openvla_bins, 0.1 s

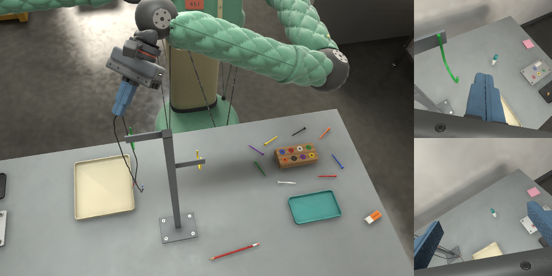R -518 -283 734, -4 100 -1, -99 -4 15, 110. L -189 -61 781, -41 89 18, -86 -45 25, 0. Camera 1210, 3 -52 -85

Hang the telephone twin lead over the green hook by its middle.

128 128 128 128 128 128 255 133 133 126 128 128 128 1
